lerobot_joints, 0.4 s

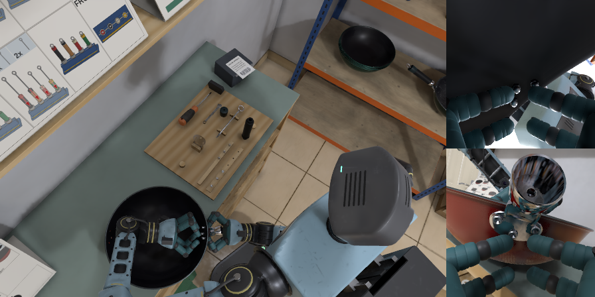R joints -30 -7 -40 91 129 -33 -82, 284 188 52, 56 80 21, 75 -60 29, 12, tips 19 -14 109, 19 14 109, -19 14 109, -19 -14 109. L joints 53 70 -89 97 -30 88 -78, 267 200 87, -58 -79 -18, 48 -51 71, 12, tips 19 14 109, 19 -14 109, -19 -14 109, -19 14 109. Torso joints 727. Base. Camera 105 348 1090, 32 -34 -88, -60 -80 9
{"right_j1.pos": -29.6, "right_j2.pos": -6.9, "right_j3.pos": -39.6, "right_j4.pos": 91.3, "right_j5.pos": 129.5, "right_j6.pos": -32.6, "right_j7.pos": -81.7, "right_grip.pos": 11, "right_thumb_x.pos": 18.6, "right_thumb_y.pos": -14.2, "right_thumb_z.pos": 109.4, "right_index_x.pos": 18.6, "right_index_y.pos": 13.8, "right_index_z.pos": 108.9, "right_middle_x.pos": -18.6, "right_middle_y.pos": 13.6, "right_middle_z.pos": 108.6, "right_ring_x.pos": -18.6, "right_ring_y.pos": -13.8, "right_ring_z.pos": 109.0, "left_j1.pos": 53.0, "left_j2.pos": 70.3, "left_j3.pos": -89.0, "left_j4.pos": 97.2, "left_j5.pos": -29.5, "left_j6.pos": 88.3, "left_j7.pos": -77.8, "left_grip.pos": 10, "left_thumb_x.pos": 18.6, "left_thumb_y.pos": 14.1, "left_thumb_z.pos": 109.4, "left_index_x.pos": 18.6, "left_index_y.pos": -13.7, "left_index_z.pos": 109.1, "left_middle_x.pos": -18.6, "left_middle_y.pos": -14.2, "left_middle_z.pos": 108.8, "left_ring_x.pos": -18.6, "left_ring_y.pos": 13.9, "left_ring_z.pos": 109.1, "t1.pos": 726.7, "forward.pos": 0.0, "left.pos": 0.0, "turn_left.pos": 0.0}

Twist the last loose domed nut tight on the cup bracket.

{"right_j1.pos": -29.4, "right_j2.pos": -6.9, "right_j3.pos": -40.5, "right_j4.pos": 91.1, "right_j5.pos": 130.6, "right_j6.pos": -31.9, "right_j7.pos": -82.9, "right_grip.pos": 7, "right_thumb_x.pos": 18.6, "right_thumb_y.pos": -14.1, "right_thumb_z.pos": 108.4, "right_index_x.pos": 18.6, "right_index_y.pos": 9.6, "right_index_z.pos": 108.5, "right_middle_x.pos": -18.6, "right_middle_y.pos": 9.6, "right_middle_z.pos": 108.6, "right_ring_x.pos": -18.6, "right_ring_y.pos": -8.8, "right_ring_z.pos": 109.0, "left_j1.pos": 52.9, "left_j2.pos": 70.4, "left_j3.pos": -89.0, "left_j4.pos": 97.1, "left_j5.pos": -29.4, "left_j6.pos": 88.5, "left_j7.pos": -77.8, "left_grip.pos": 11, "left_thumb_x.pos": 18.6, "left_thumb_y.pos": 14.2, "left_thumb_z.pos": 108.9, "left_index_x.pos": 18.6, "left_index_y.pos": -13.4, "left_index_z.pos": 108.5, "left_middle_x.pos": -18.6, "left_middle_y.pos": -14.3, "left_middle_z.pos": 108.8, "left_ring_x.pos": -18.6, "left_ring_y.pos": 14.1, "left_ring_z.pos": 109.1, "t1.pos": 726.5, "forward.pos": 0.0, "left.pos": -0.1, "turn_left.pos": 0.0}
